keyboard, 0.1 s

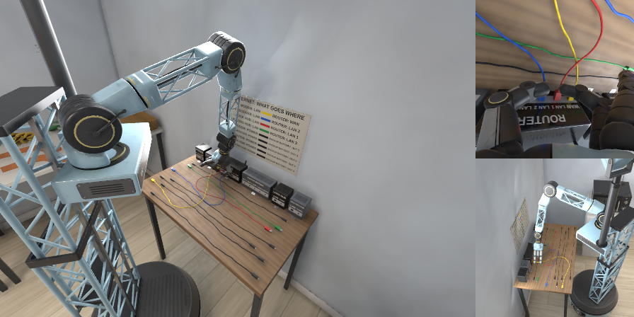R -76 820 1073, -15 97 17, -84 -22 50, 16, tips 0 -21 158, 30 117 163, 0 18 160, -30 119 162. Base. Camera 881, 3 55 83, 100 -5 0

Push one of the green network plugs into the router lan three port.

> a19 r2 w11 k1 q6 l1 z3
